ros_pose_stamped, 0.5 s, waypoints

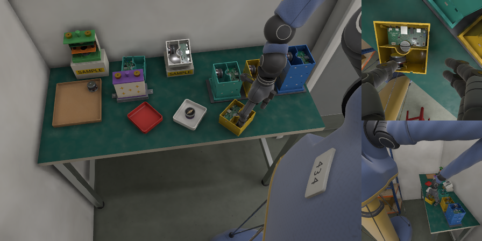R 200 -524 57, 4 6 -100, -44 -89 -7, 101, tips 0 -64 176, 15 59 178, -15 59 178. Base. Camera 286 126 980, 15 -50 -85, -96 -27 -1
pose: {position: {x: 0.1996, y: -0.5240, z: 0.0570}, orientation: {x: -0.973, y: 0.227, z: -0.013, w: 0.035}}
gripper: {position: 0.1007}
thumb: {thumb_x: 0.0000, thumb_y: -0.0638, thumb_z: 0.1756}
index: {index_x: 0.0152, index_y: 0.0593, index_z: 0.1782}
middle: {middle_x: -0.0152, middle_y: 0.0594, middle_z: 0.1778}
base: {forward: 0.0000, left: 0.0000, turn_left: 0.000}

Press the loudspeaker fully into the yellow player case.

pose: {position: {x: 0.2165, y: -0.5187, z: 0.0806}, orientation: {x: -0.974, y: 0.226, z: 0.000, w: -0.002}}
gripper: {position: 0.0923}
thumb: {thumb_x: 0.0000, thumb_y: -0.0555, thumb_z: 0.1791}
index: {index_x: 0.0152, index_y: 0.0595, index_z: 0.1778}
middle: {middle_x: -0.0152, middle_y: 0.0596, middle_z: 0.1775}
